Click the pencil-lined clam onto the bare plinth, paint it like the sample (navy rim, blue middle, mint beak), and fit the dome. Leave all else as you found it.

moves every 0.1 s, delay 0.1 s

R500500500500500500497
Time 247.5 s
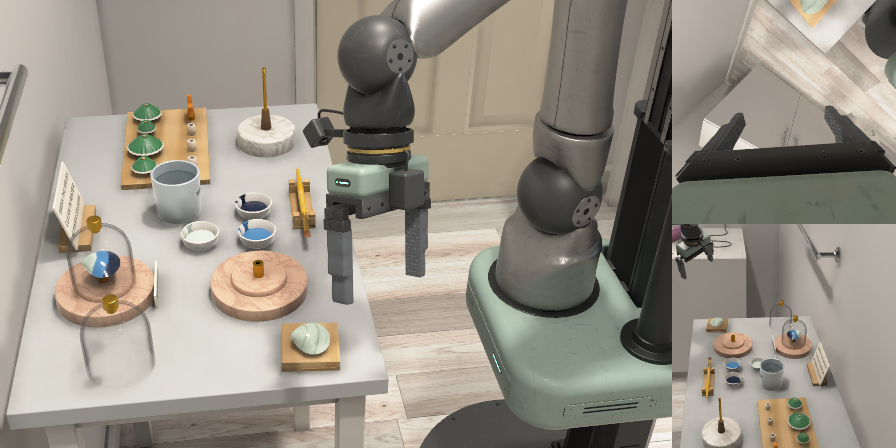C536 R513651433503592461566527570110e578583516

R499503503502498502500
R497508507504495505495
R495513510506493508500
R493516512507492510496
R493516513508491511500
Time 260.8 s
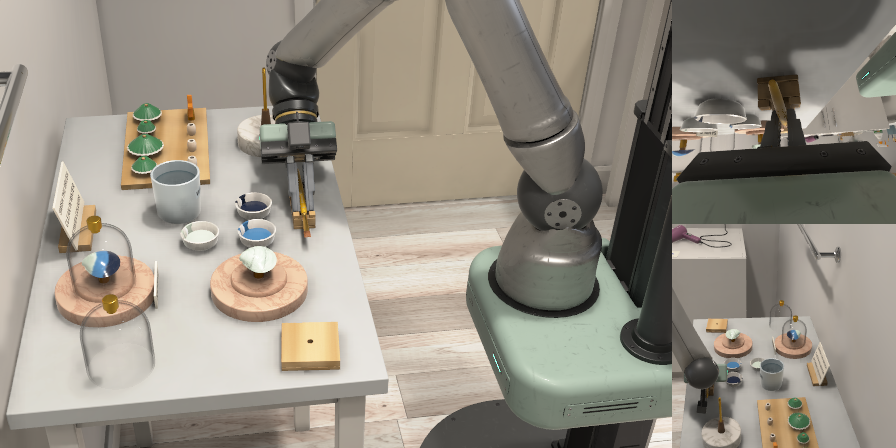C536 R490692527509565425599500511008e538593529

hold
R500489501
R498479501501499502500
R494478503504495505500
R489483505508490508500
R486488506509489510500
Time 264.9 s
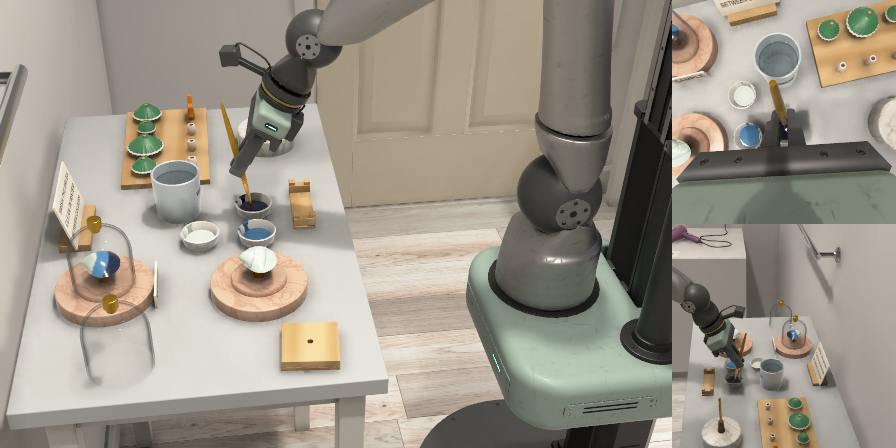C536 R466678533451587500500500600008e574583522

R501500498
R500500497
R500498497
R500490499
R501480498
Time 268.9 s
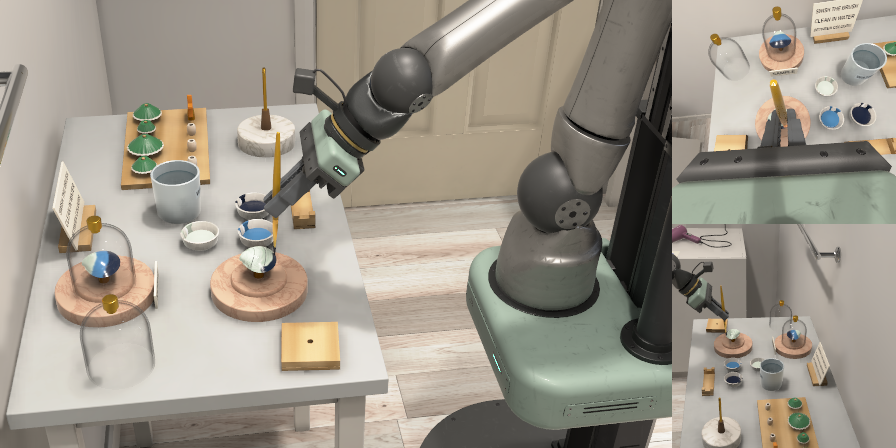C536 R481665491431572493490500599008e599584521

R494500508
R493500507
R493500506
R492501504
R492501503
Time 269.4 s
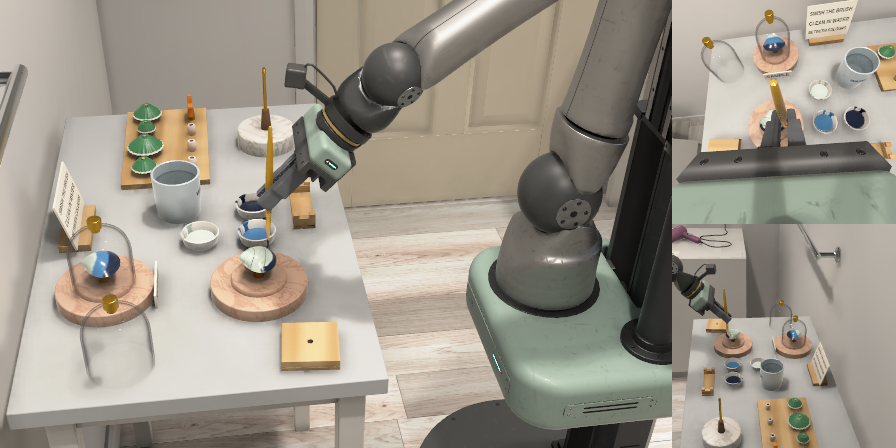C536 R478665494431572493490500599008e597584522

hold
R497500500
R499498497
R501497494
R503497493
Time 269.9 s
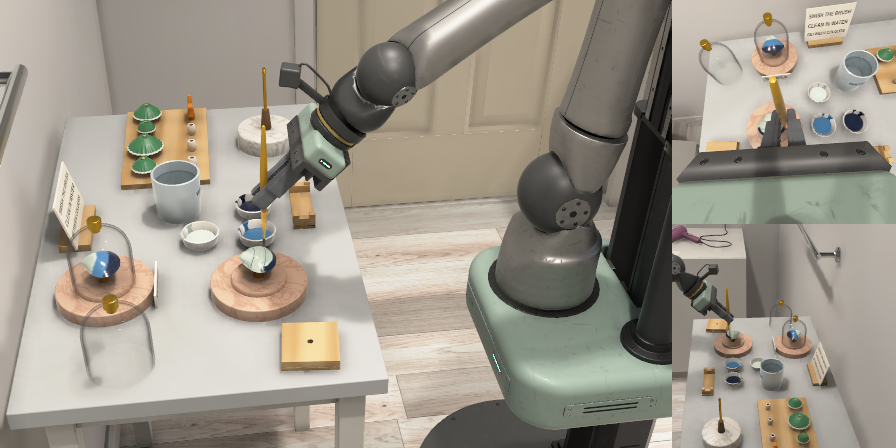C536 R477665494431572494490499600008e596584521

R503498492
R503498492
R502498491
R502499492
R501499492
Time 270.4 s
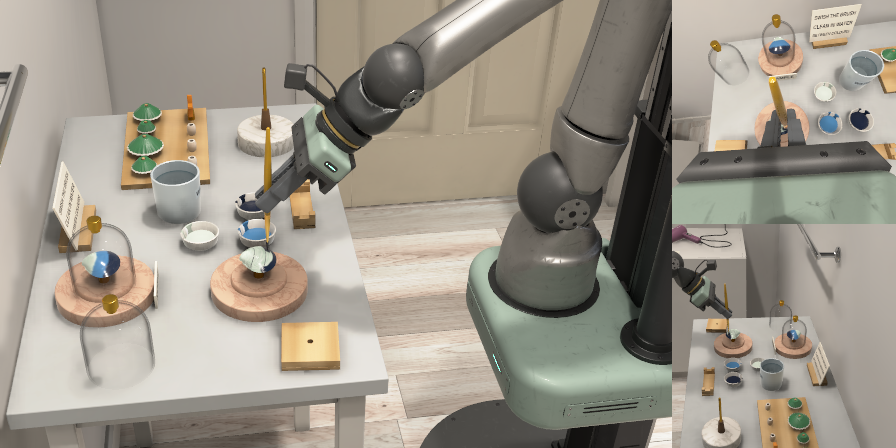C536 R479663489431572493490500600008e597584520

R501500492
R501500492
R501500491e497499501
R500501492
R500501493
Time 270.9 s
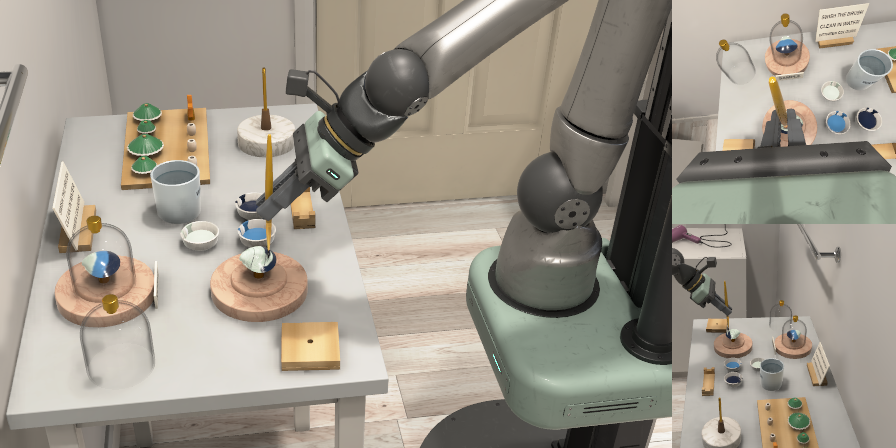C536 R479663485431572493490500600008e596584520

R500502492
R499502492
R499503492
R498504493
R498504494
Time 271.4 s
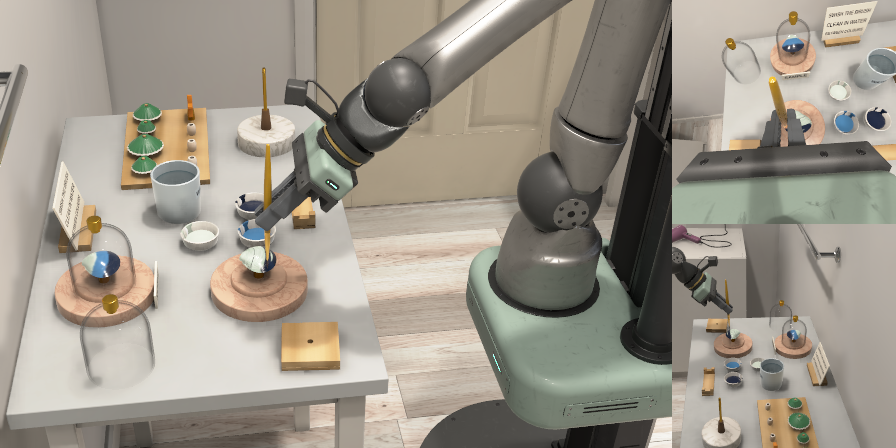C536 R479664481431572493490500599008e595584518

hold
hold
R502499504
R503498507
R504498509
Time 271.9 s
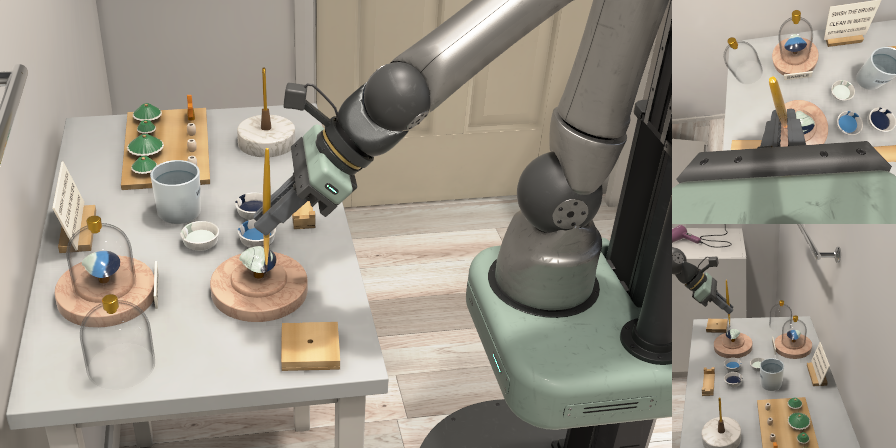C536 R479664481431572492490501599008e595584518

R503499509
R502499510
R501499510
R500499510
R499500509
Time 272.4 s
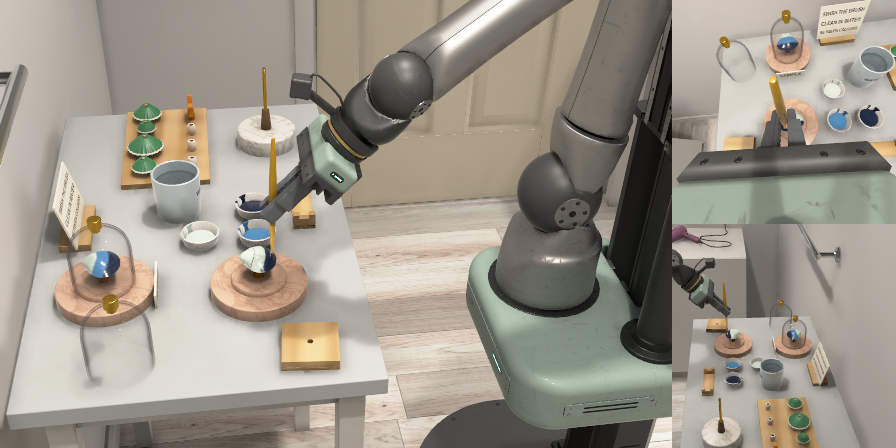C536 R480664486431572493490500599008e597584520

R498500509
R498500509
R498500509
R497501508
R498501505
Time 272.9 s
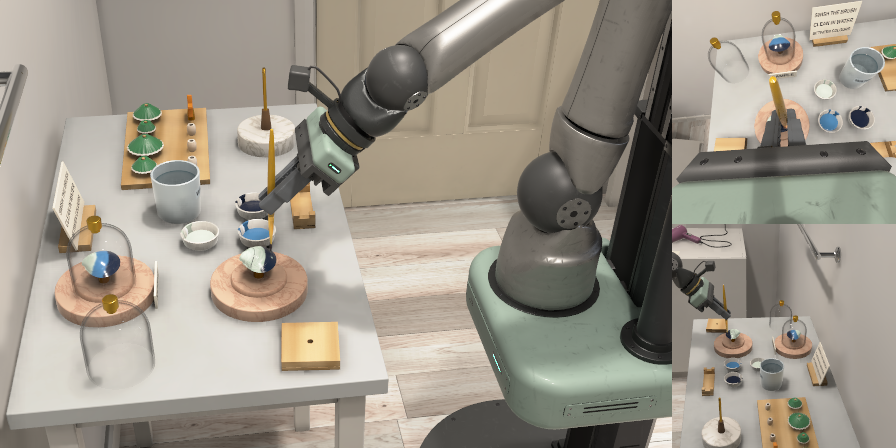C536 R479664491431572493490500599008e598584522

R499499502
R500492500
R499485501
R493483505
R486484510
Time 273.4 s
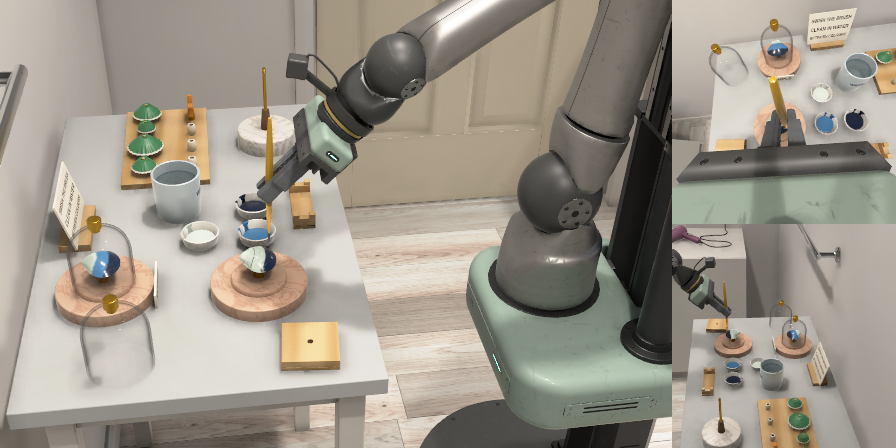C536 R478660492431572493490500599008e599584523

R485488511
R487493510
R492497506
hold
hold
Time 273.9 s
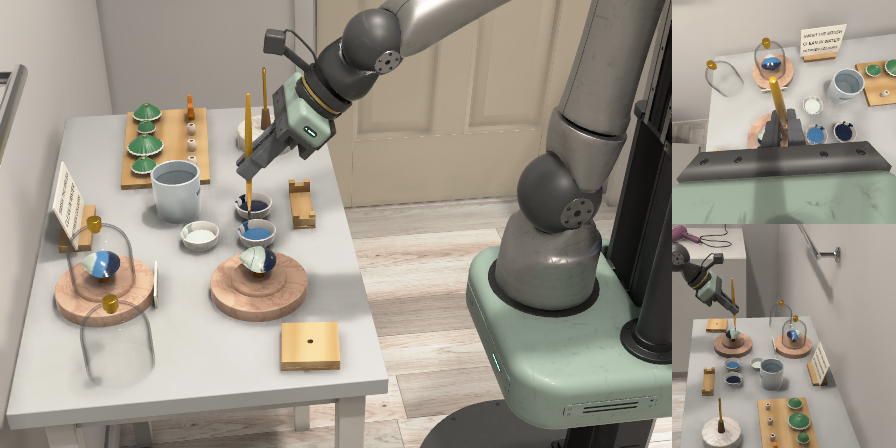C536 R472655497431572493490500599008e595584524

hold
R492500508500501499500
R484500517500501497500
R475500526500501496500
R470500532501502495500
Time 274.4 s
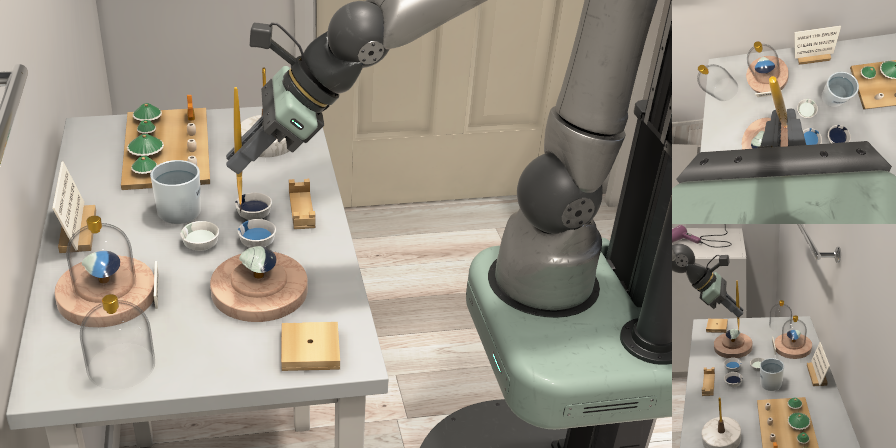C536 R468655502433574494491500600008e592583524

R466501537501503494500
R465501538501503494500
R465500539500503495500
R465501538500503495500
R468507535501503495500
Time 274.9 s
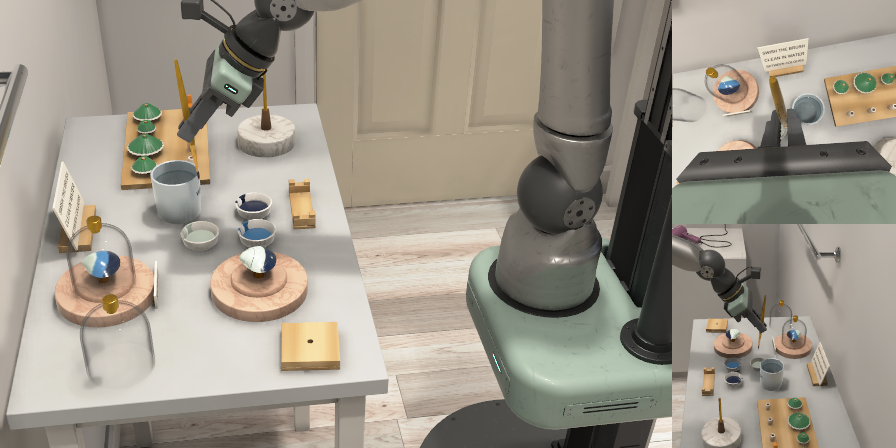C536 R447656524442581497496501600008e568583520

R473513529501502496500
R485518517500501498500
R495522506500501499500
R496524501
R493523499
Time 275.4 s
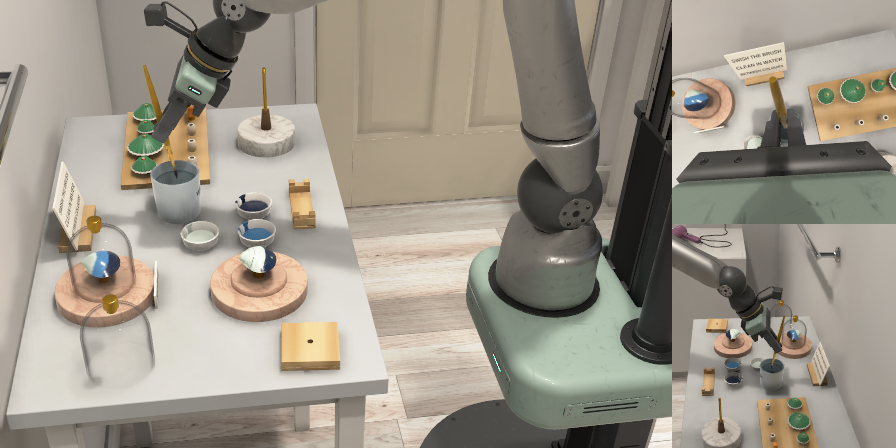C536 R439666532446584499499500600008e555586518

R496515494
R503505489
R510500493
R513499501
R510499510
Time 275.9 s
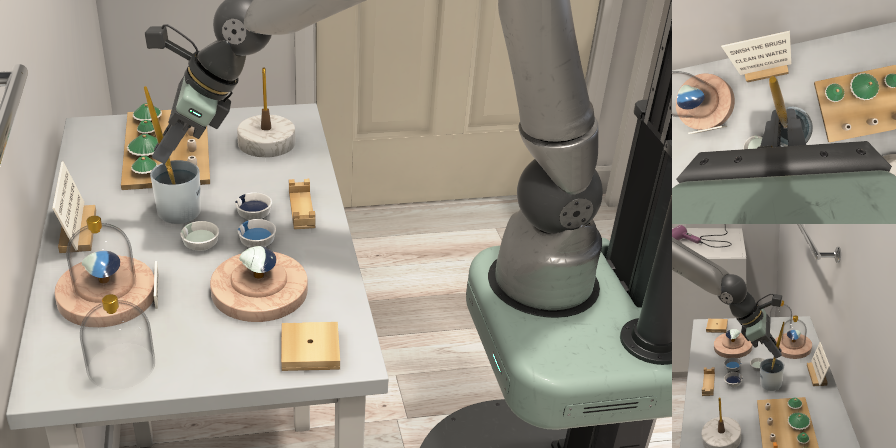C536 R441670530446584500499500600008e555586518

R503500514
R494501512
R488500507
R486500498
R489500491
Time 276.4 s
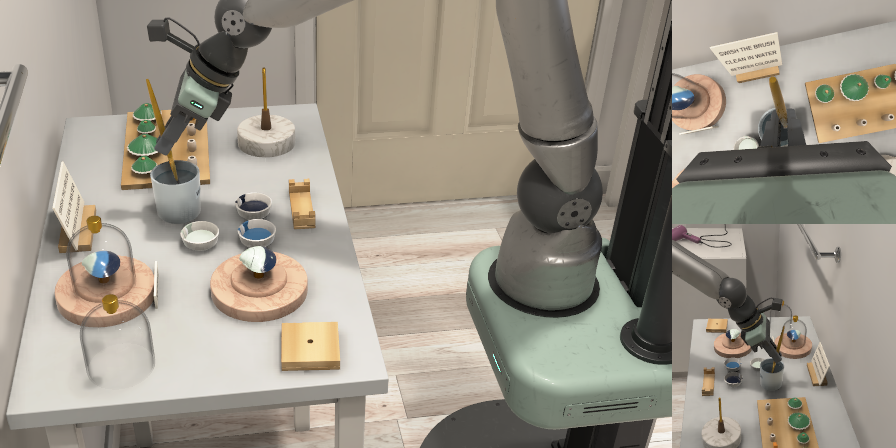C536 R438670534446584499499500600008e553587518

R497500487
R506500487
R513499493
R515500501
R510500509
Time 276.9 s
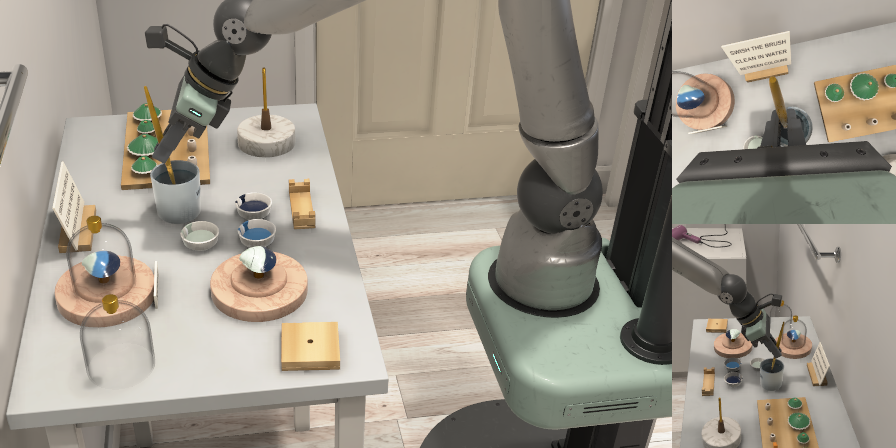C536 R442670530446584499499500600008e556586518

R503500514
R494500513
R487500508
R486501498
R490500490
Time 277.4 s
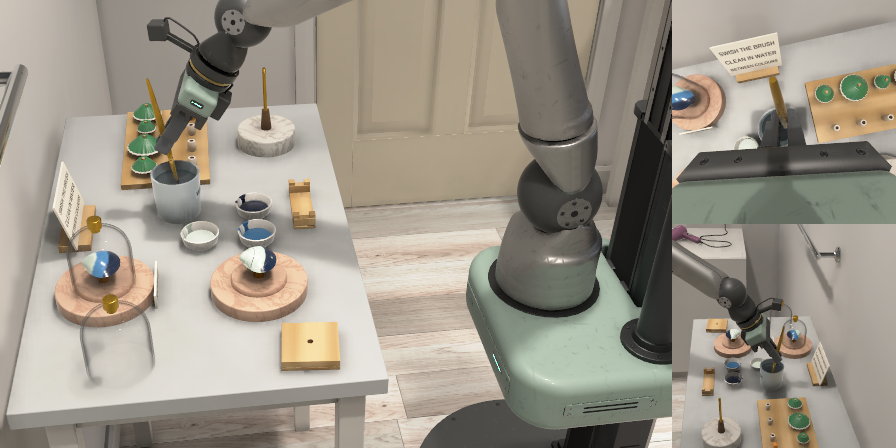C536 R438670534446584499499500600008e553587518

R497500486
R505500487
R513499493
R515500501
R510500510
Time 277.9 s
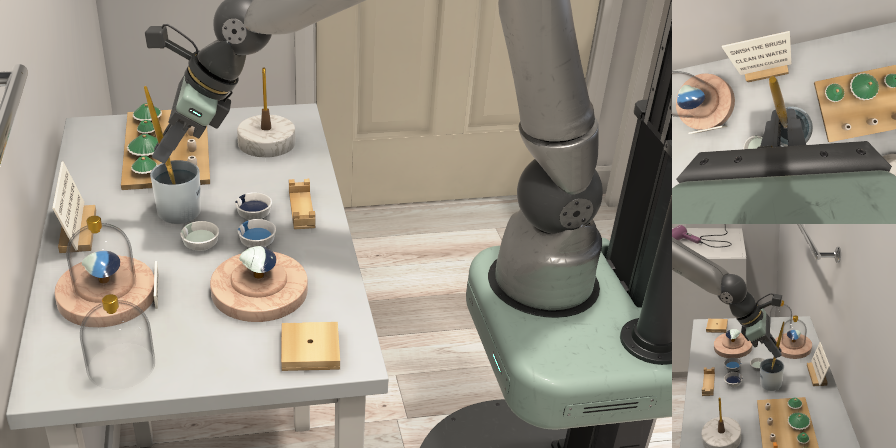C536 R442670530446584499499500600008e556586518

R503500515
R494500513
R487500507
R486501498
R490500490
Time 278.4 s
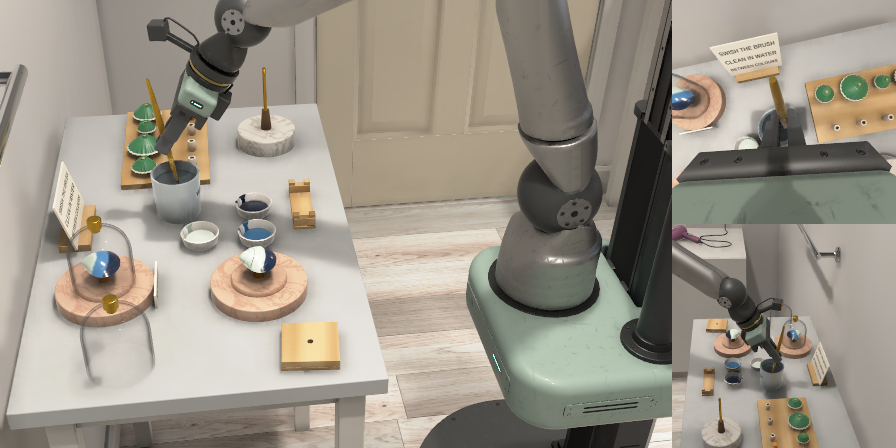C536 R439670535446584499499500600008e554586519

R497500486
R505500487
R513499494
R515500501
R510500509
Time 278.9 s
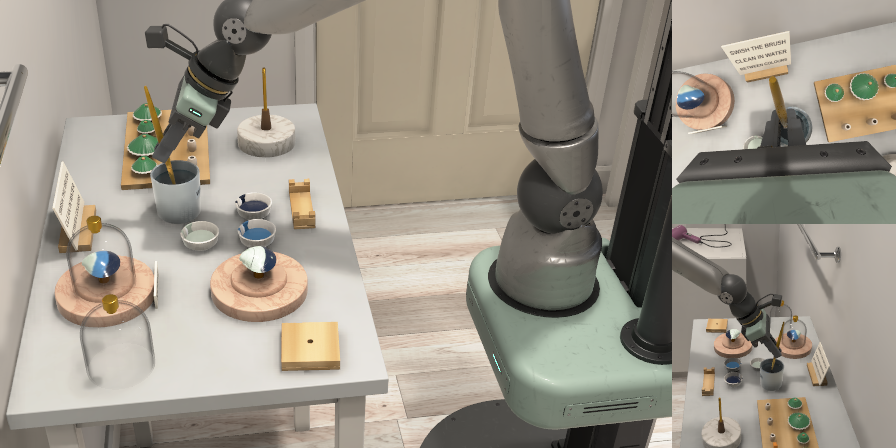C536 R442670530446584499499500600008e556586518

R503498513
R496490507
R491481498
R493478496
R499478497
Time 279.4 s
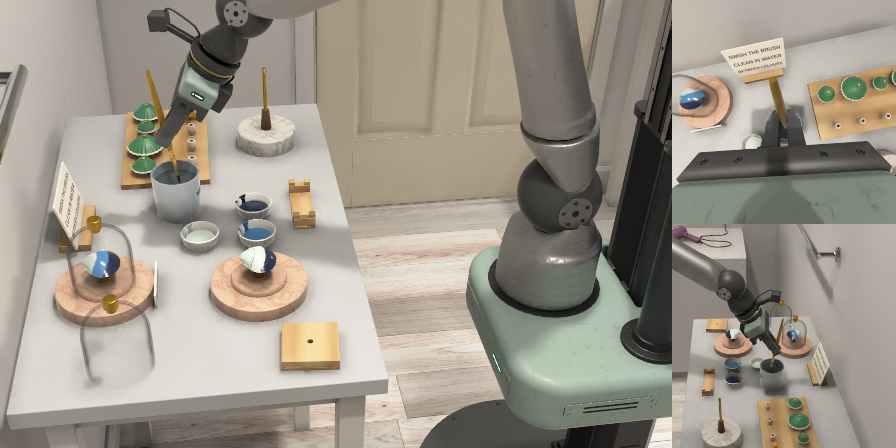C536 R440664532446584499499500600008e557586519

R509480494500499500500
R518485489500498499500
R528496483500498498500
R535507478500498497500
R537513477500497497500
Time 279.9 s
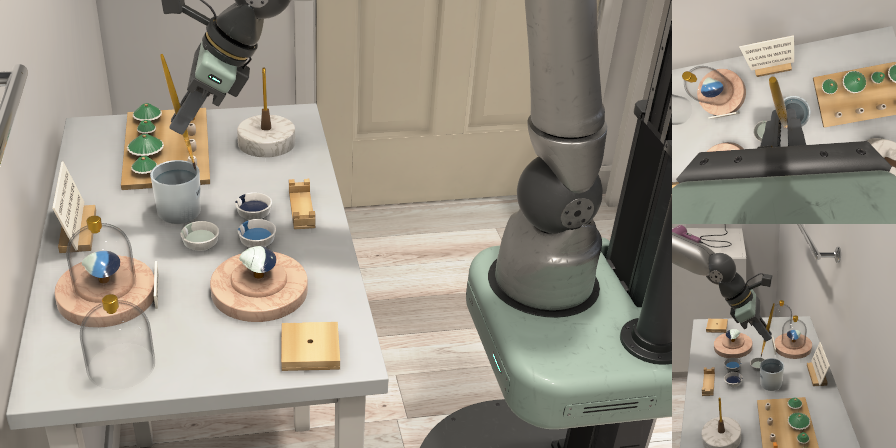C536 R452658525448585498496500600008e569583520

R536517478500497497500
R535520478500498497500
R533520480500498497500
R520513488
R506505496500499499500
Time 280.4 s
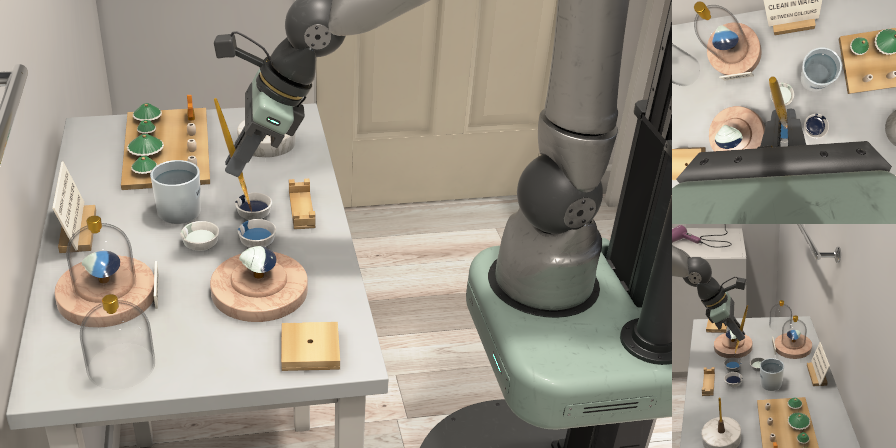C536 R468667514451587496492500600008e581583523

hold
hold
R500510502
R500521502
R499524502
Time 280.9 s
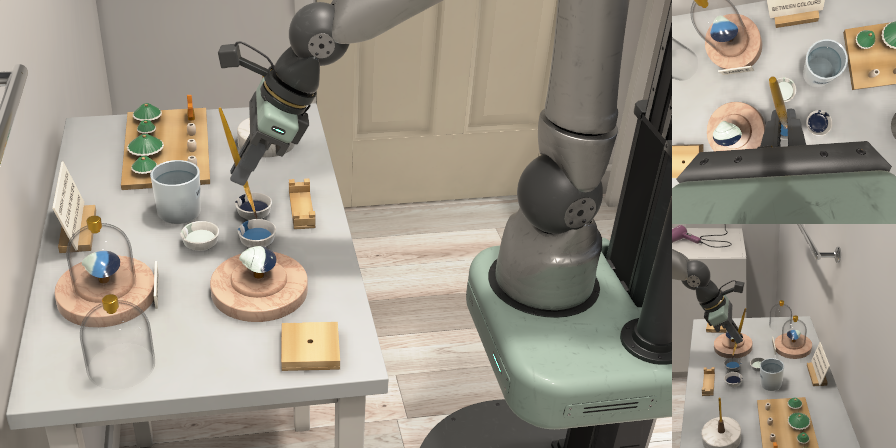C536 R468672515452588496491500600008e579583523

R500521501
R500513500
R500504499
R500500498
R500500497
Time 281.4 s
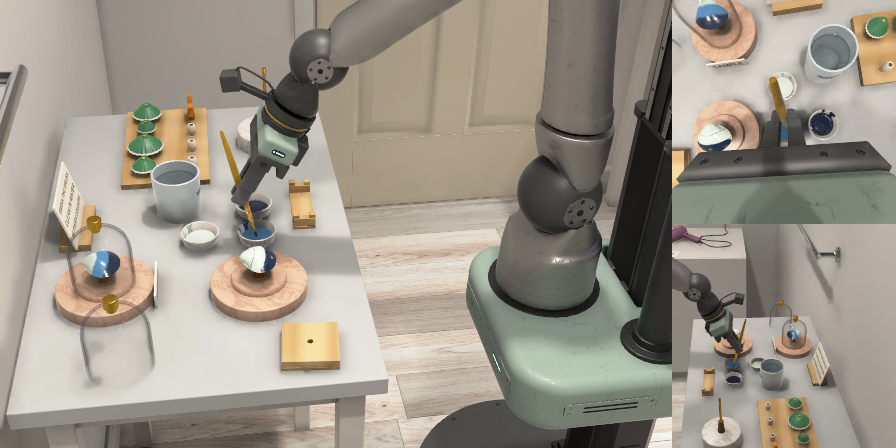C536 R468678515452588496492500600008e576583522

R500500497
R500498498
R500491499
R501483498
R502475491500500502500
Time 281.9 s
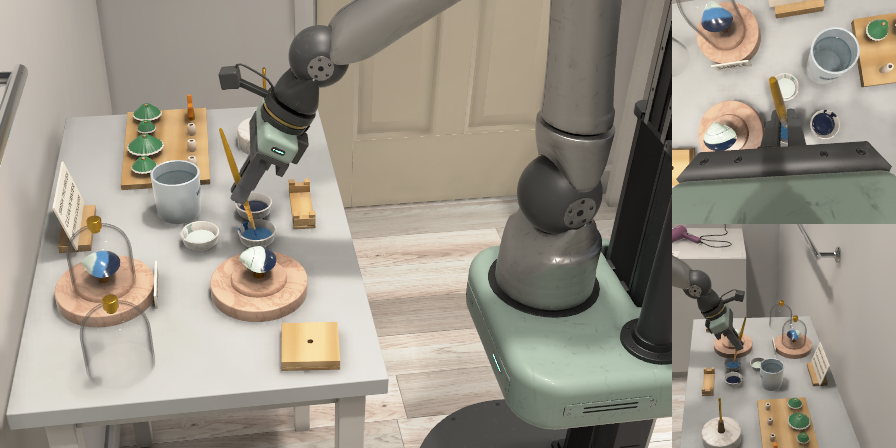C536 R468675514452588496491500600008e576583522

R504472482500500504500
R506474471499499506500
R508479462499499507500
R509483457499499508500
R509487456499499508500
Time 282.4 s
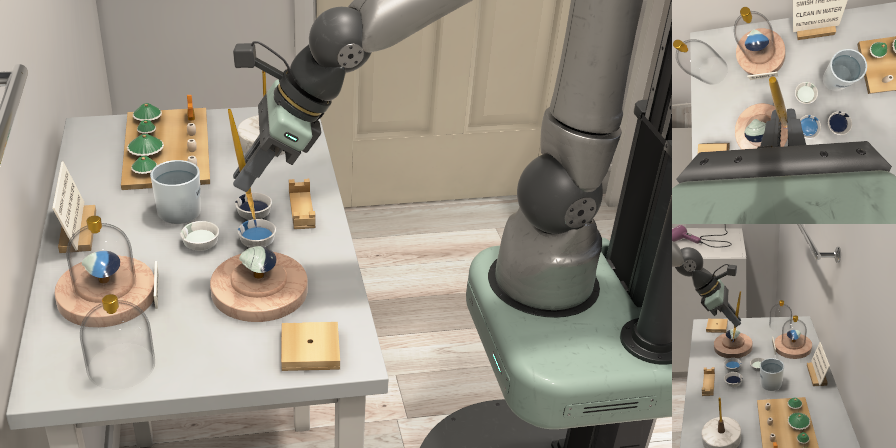C536 R471662499444582495491500600008e586583524

R509491456499499508500
R509496459499499508500
R507506474499499506500
R502513489
R500511497
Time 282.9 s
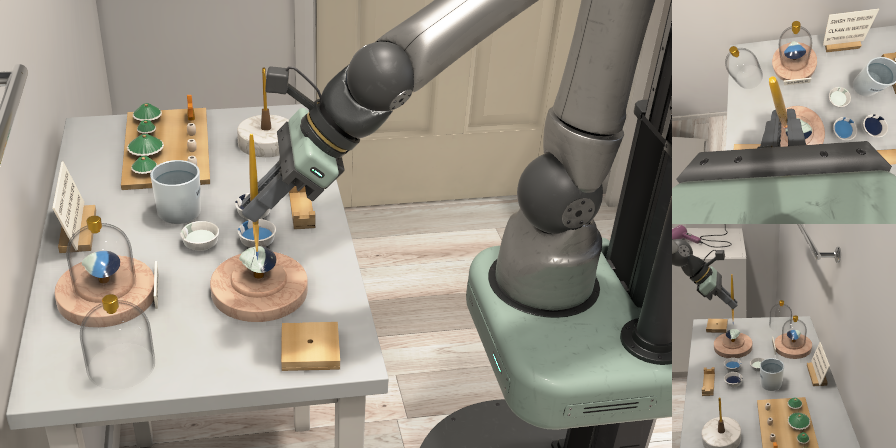C536 R475661480433574493489500599008e590583522

hold
hold
hold
R500504501
R501507501
